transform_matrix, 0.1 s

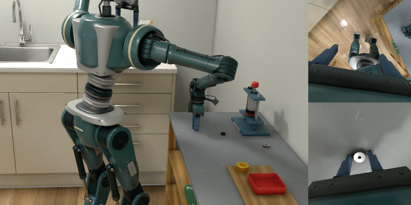R 350 -265 832, 0 0 -100, -64 -77 0, 42. L 259 126 1270, 0 0 -100, 0 -100 0, 110. Base. Camera -1093 -1340 1626, 68 64 -36, 69 -72 4
right matrix: 0.770 -0.638 -0.002 0.350 -0.638 -0.770 -0.005 -0.265 0.002 0.005 -1.000 0.832; gripper: 0.042
left matrix: 1.000 0.002 0.001 0.259 0.002 -1.000 -0.002 0.126 0.001 0.002 -1.000 1.270; gripper: 0.110
base: 0.000 0.000 0.000

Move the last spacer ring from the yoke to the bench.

right matrix: 0.772 -0.636 0.001 0.351 -0.636 -0.772 -0.003 -0.265 0.003 0.002 -1.000 0.833
